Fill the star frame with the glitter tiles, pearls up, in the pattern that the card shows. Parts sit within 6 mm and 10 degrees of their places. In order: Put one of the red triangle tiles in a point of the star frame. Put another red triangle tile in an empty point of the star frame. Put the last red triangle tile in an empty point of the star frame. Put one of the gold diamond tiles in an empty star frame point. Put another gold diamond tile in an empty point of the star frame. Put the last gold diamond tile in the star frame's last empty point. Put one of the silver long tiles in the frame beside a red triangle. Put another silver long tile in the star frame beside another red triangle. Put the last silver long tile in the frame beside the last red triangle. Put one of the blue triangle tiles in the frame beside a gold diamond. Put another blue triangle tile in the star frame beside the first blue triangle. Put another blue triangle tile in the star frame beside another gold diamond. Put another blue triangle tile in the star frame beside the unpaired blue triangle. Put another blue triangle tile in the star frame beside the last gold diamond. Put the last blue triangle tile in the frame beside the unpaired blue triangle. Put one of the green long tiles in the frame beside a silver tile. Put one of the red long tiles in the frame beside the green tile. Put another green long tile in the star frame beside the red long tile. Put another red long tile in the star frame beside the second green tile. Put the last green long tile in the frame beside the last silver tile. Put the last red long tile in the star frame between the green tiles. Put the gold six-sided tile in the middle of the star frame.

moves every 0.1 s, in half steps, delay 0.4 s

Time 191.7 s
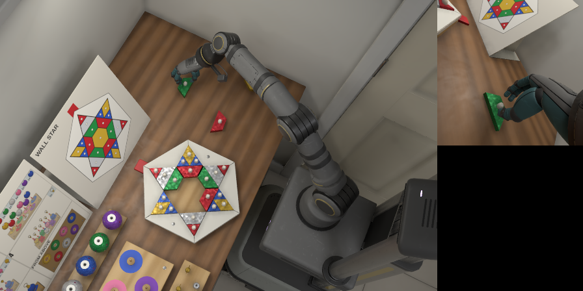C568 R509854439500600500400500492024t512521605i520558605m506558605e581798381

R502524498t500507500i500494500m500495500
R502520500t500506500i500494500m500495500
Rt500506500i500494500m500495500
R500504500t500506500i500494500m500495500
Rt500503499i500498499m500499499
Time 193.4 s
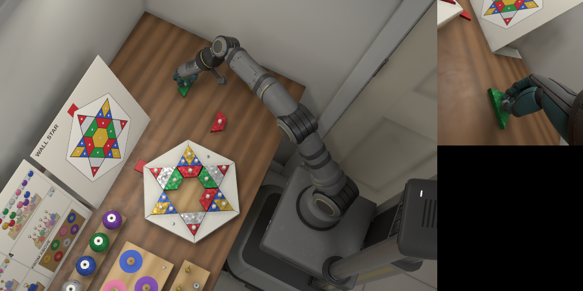C568 R510858439500600500400500493004t513532604i520548605m506549605e581798381

R505464446500516500500
R505472414500526500500
R507480380500536500500
R510488356498542500500
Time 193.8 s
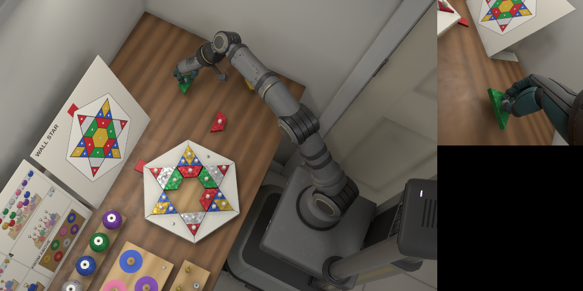C568 R510851438500600500400500493004t513532604i520548605m506549605e581796380

R511492344498546498500
R512496340498546498500
R511496344498546498500
R509498348498544500500
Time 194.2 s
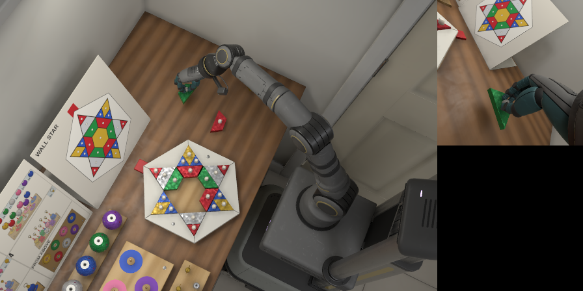C568 R510846424500600500400500508004t513532604i520548605m506549605e588785367

R509500348498546500500
R507502344500548498500
R509502344500550498500
R509504348500548500500
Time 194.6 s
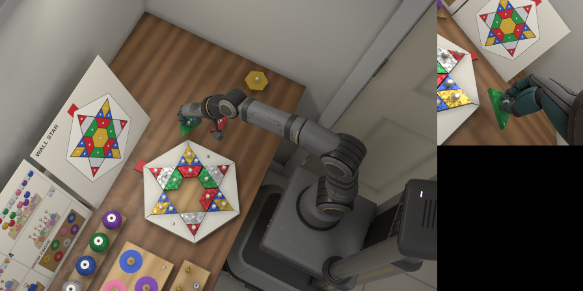C568 R513845395500600500407500536004t513532604i520548605m506549605e604776351

R507506362500544502500
R507508380500538500500
R505508412500528500500
R503506444498518500500
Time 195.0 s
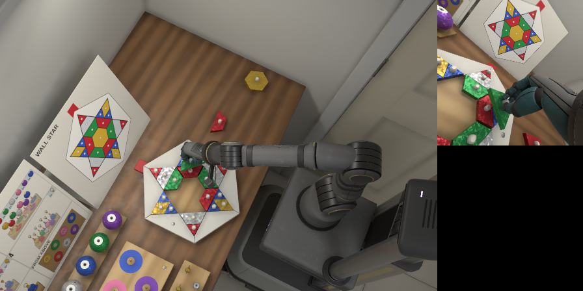C568 R515845366501600499421501561004t513532604i520548605m506549605e612774347

R501504474498510500500
hold
hold
hold
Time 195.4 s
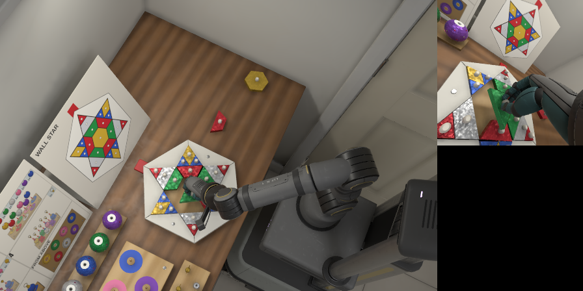C568 R516846343500600500438500579004t513532604i520548605m506549605e607775344

hold
hold
R500500504
hold
hold
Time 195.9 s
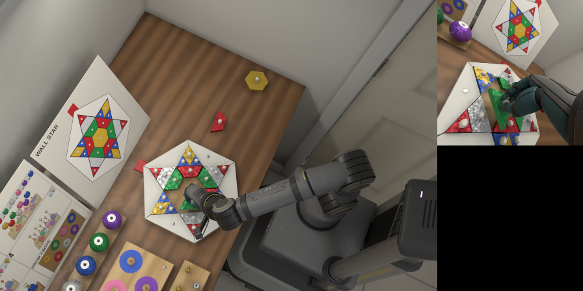C568 R517847339500600499442501581004t513532604i520548605m506549605e606775343

hold
R498510500508500501500
R498520498514500500500
R499528496514500500500t500509497i498494498m499494497
R500528498
R500526500
R500522502
R500518502
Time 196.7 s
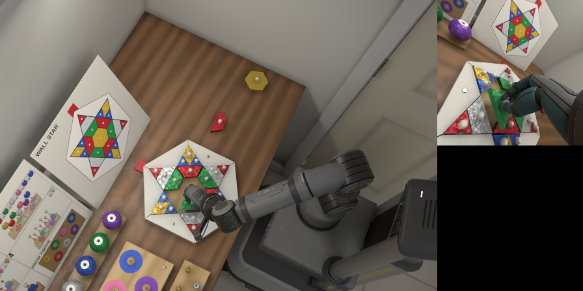C568 R516849340500600503442497581004t513532604i520548605m506549605e604775342

R502514500
R502510498
R502508498
R502506498
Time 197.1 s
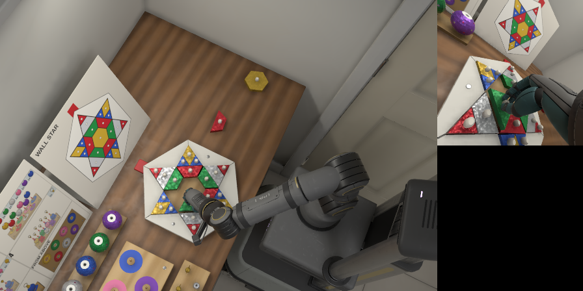C568 R516854339500600507442494581004t512532604i519548605m505549605e602776341

hold
hold
hold
Rt500507498i500496499m500495498
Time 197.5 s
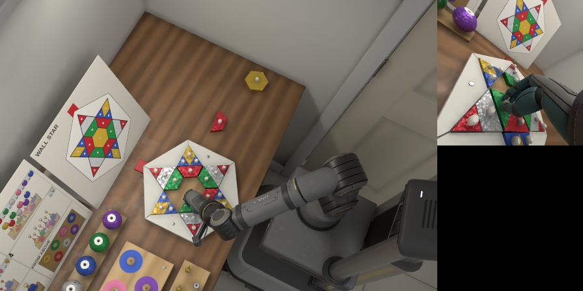C568 R517856339500600507442494581004t512532604i519548605m505549605e601776340

Rt500502499i500499499m500498499
Rt500499500i500501500m500501500
Rt500499500i499502500m500502500
Rt500499500i499502500m500502500
